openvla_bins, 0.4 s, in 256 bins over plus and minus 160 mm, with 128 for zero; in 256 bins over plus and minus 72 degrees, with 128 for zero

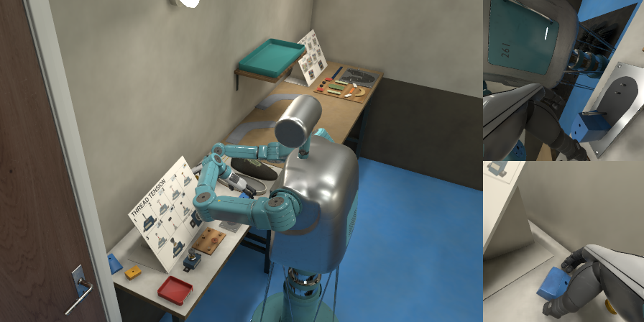R -223 136 2157, -4 98 17, -100 -5 4, 73, tips 15 3 125, 21 91 126, 4 91 125. L 3 142 2003, 21 47 86, -88 -28 37, 90, tips 15 6 125, 21 -99 126, 4 -99 125. Base. Camera 1405, 2 -81 -59

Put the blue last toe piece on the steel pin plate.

127 130 128 128 128 128 137 128 137 128 128 119 128 128 117 128 120 135 118 125 117 121 205 128 122 129 128 131 128 128 131 128 128 128 128
